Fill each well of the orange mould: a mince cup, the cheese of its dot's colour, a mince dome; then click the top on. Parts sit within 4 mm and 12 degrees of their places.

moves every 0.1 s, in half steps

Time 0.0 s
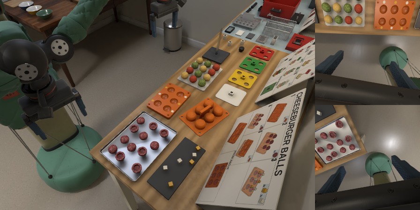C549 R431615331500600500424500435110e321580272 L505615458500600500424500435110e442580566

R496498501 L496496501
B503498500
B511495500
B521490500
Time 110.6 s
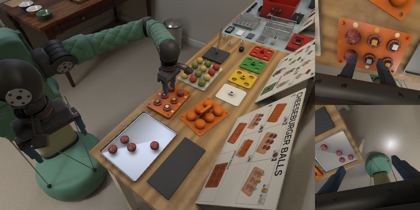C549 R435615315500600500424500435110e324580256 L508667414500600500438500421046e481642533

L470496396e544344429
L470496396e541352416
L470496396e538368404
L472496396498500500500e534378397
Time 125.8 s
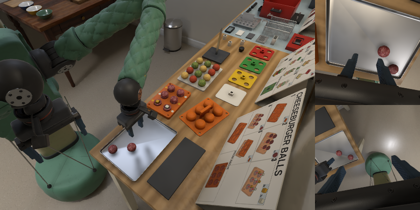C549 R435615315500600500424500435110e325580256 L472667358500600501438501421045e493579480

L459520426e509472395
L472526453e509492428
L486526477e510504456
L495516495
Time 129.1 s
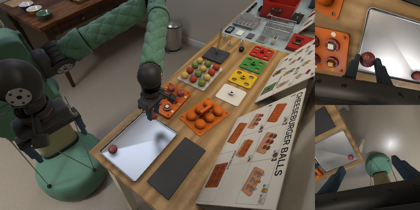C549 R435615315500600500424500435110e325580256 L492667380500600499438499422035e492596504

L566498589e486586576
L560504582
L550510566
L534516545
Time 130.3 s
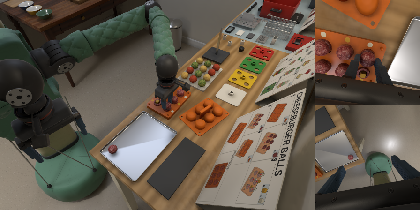C549 R435615315500600500424500435110e325580256 L506673398500600500438500421035e487620523

L496514501
L498508500
L498502500500500500511
hold
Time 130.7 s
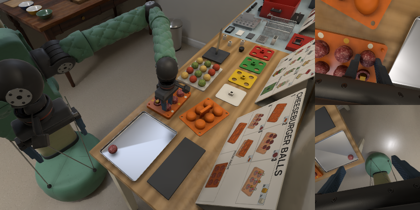C549 R435615315500600500424500435110e325580256 L506675398500600500438500422035e487620523

L496498501
hold
hold
hold
L498478500
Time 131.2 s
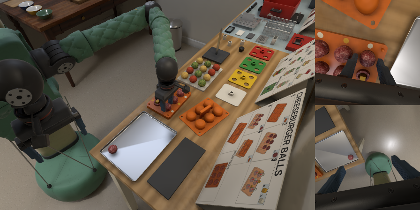C549 R435615315500600500424500435110e325580256 L506675398500600500438500422046e487621523

L493462498
L474454480
L451460459e514432457
L429474439e519416437
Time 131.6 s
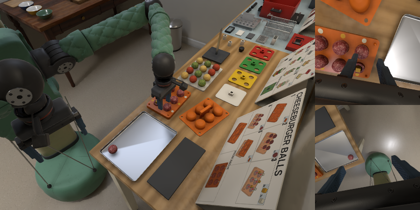C549 R435615315500600500424500435110e324580256 L501668394500600500438500421046e488613519

L418488430e520412425
L415496424e520408415
L413496423e517410405
L411496425e515416402
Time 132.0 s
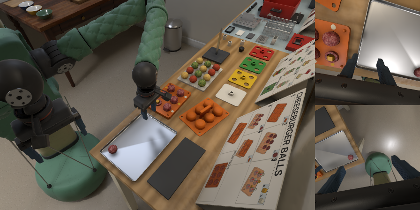C549 R435615315500600500424500435110e325580256 L484667379500600501438501421046e491595503

L411496425e513424396
L413498425e510428390
L415496424e506434385
L413496423e501440382
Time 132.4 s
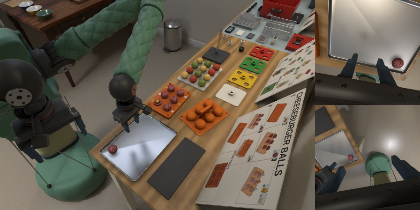C549 R435615315500600500424500435110e325580256 L467667364501600501438501421046e492579482

L413498425e499446379
L421510433e498462387
L437518446e500476403
L461526467
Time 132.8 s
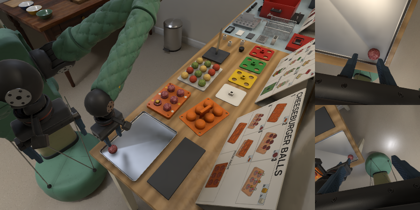C549 R435615315500600500424500435110e325580256 L451669350501600501438501422046e491569461

L480524484
L491516496
hold
L498498500
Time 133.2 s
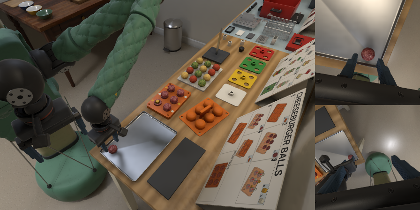C549 R435615315500600500424500435110e325579256 L449673348500600500438500422046e491569456

hold
hold
hold
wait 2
L498498500
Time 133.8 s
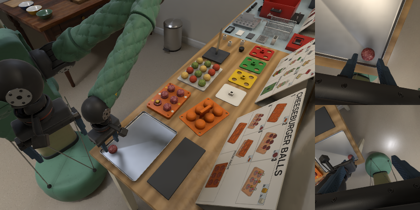C549 R435615315500600500424500435110e325580256 L449673348500600500438500422046e491569456

hold
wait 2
L498506499
L498516499
L498522499
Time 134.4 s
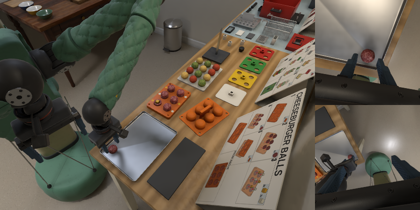C549 R435615315500600500424500435110e325580256 L449676348500600500438500421046e492569455

L498524500
L498518500
L496514501
L496506501
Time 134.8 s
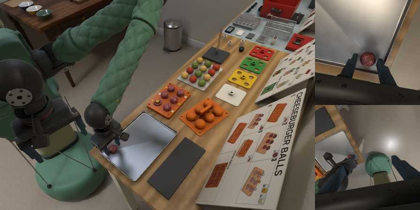C549 R435615315500600500424500435110e325580256 L449680348500600500438500421046e492570453

L498502500
hold
L498498499500500500487
hold
hold
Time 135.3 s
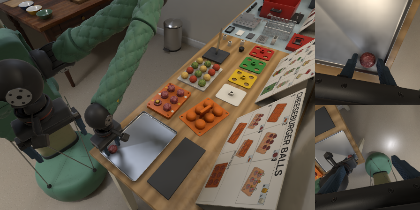C549 R435615315500600500424500435110e325579256 L449680347500600500438500422040e492571453

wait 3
L496498501500500500496
hold
hold
L498496500
hold
L498488500
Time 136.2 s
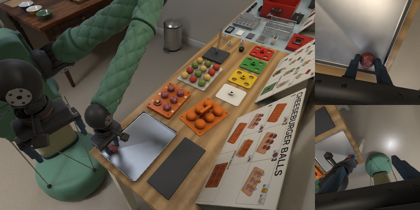C549 R435615315500600500424500435110e325580256 L449680347500600500438500422035e492571453

L498472500e501502504
L504450509e500500523
L514432523e495498547
L530438546e498510573
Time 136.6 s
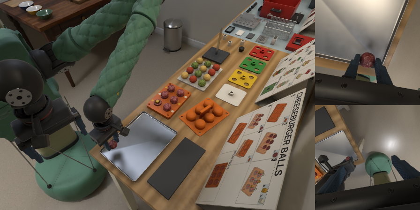C549 R435615315500600500424500435110e325579256 L451672349500600500438500422035e492570460

L549460570e504534598
L563482585e508554614
L568494590e506566614
L568498592e502578615
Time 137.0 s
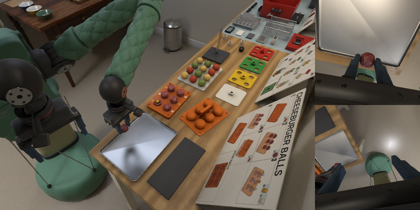C549 R435615315500600500424500435110e325579256 L463666365499600499438499422035e492579484

L566498593
L567498593
L567498595
L567498593
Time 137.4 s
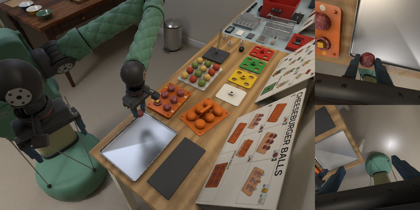C549 R435615315500600500424500435110e325580256 L477667384499600499438499422035e490599509

L568498590e482622591
L563502585e481626573
L557508579
L544512559
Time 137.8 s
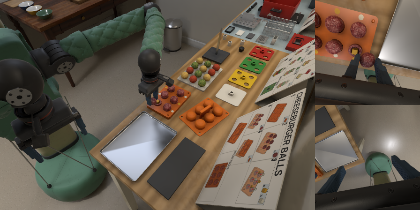C549 R435615315500600500424500435110e325580256 L491667401499600499438499422035e485626527

L526518537
L511516518
hold
hold
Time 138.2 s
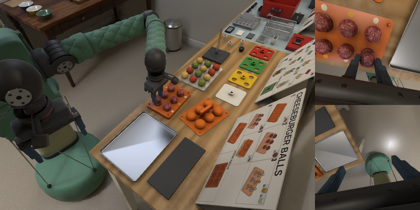C549 R435615315500600500424500435110e324580256 L495671406500600500438500422035e483635530

hold
L498504500
L498512500
L498516500
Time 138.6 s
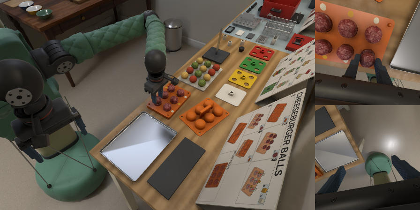C549 R435615315500600500424500435110e325580256 L495672406500600500438500421035e483636530

L498514500500500498500
L498508500
L496502501500500500510
hold
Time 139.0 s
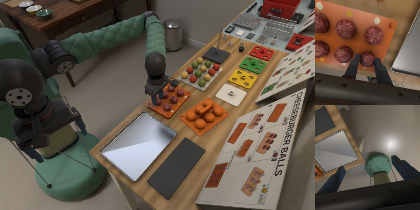C549 R435615315500600500424500435110e325580256 L495675406500600500438500421038e483637531

hold
hold
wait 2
L498480500
L500464500500496500487
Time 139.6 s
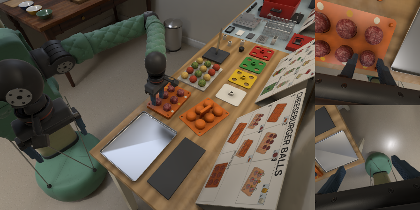C549 R435615315500600500424500435110e325580256 L495673406500600500438500421045e483637531

L509450496500484498500
L521452493500470498500
L536460489500462500500
L546474484500462500500
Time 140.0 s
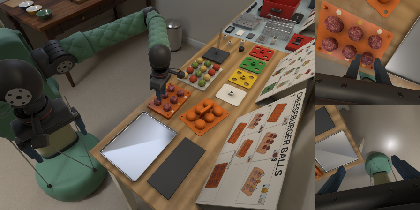C549 R435615315500600500424500435110e325580256 L501665404500600500456500410032e484630529

L551486483500462500500
L555494482500462500500
L556496484500462500500
L554496484500462498500e513456470
